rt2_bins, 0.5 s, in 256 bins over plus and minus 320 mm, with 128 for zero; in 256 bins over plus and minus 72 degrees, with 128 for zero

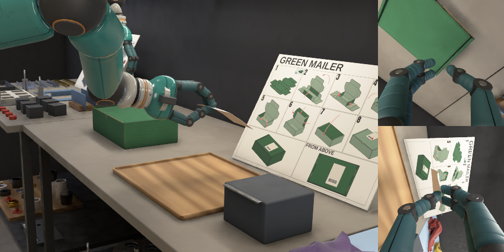R 580 -285 176, 97 -2 -24, 24 0 97, 0, tips 0 -6 145, 12 6 146, -12 6 146. L 633 285 179, 2 -17 -98, -60 79 -15, 19, tips 0 19 145, 12 -18 146, -12 -18 146. Base. Camera -10 -1194 385, 50 83 -23, 86 -51 1

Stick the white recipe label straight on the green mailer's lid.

0 128 176 127 128 126 128 255 128 128 128 128 128 128 128 128 128 128 128 128 128 128 128 216 128 128 128 128 128 128 128 128 128 128 128 128
